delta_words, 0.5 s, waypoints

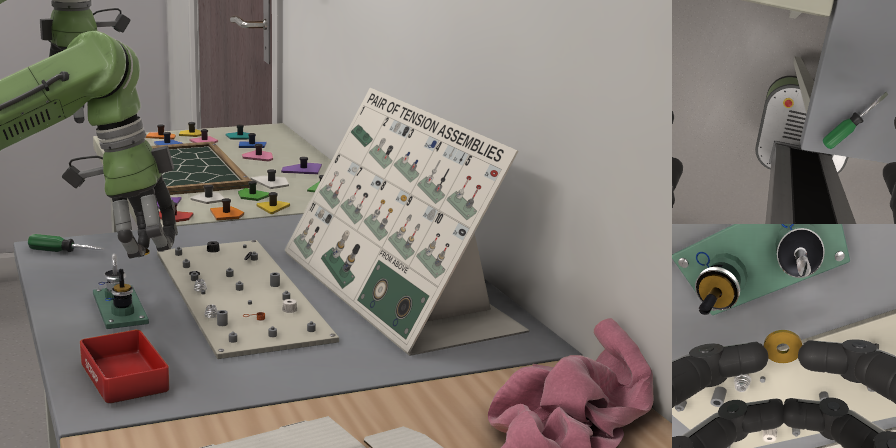R -230 509 1362, 24 97 -1, 2 0 100, 15, tips 18 -16 131, 18 16 131, -18 5 130, -18 -7 130. L -401 386 1689, -1 100 0, 48 0 -88, 126, tips 18 74 147, 18 -74 147, -18 -74 147, -18 74 147. Base. Camera 587, 1 32 95, 100 -2 0

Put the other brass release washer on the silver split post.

R left 38 down 2 away 15 ccw 6 close 15t500504498i500494497m500496498r500504498 L right 0 tipaway 0 B500500500
